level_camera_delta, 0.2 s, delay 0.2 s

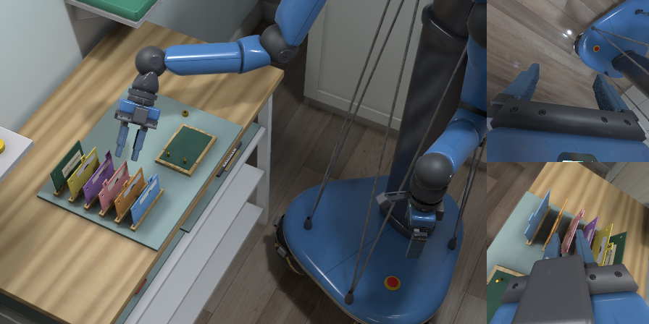R -280 1476 1206, -26 64 -72, -91 -40 -2, 28. L 368 1501 996, -3 100 -1, 11 1 99, 94. Base. Camera 1607, 0 78 62, 100 0 0

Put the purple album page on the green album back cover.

R486513542488526480500 L500500500 B500500500
